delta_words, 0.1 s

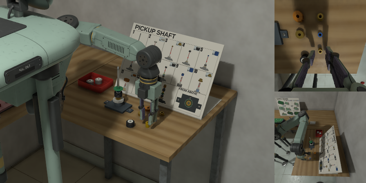R 50 908 1451, 0 100 0, 83 0 -56, 32. Base. Camera 953, 1 48 88, 100 -1 0

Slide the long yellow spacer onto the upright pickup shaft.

R down 21 away 1 close 32
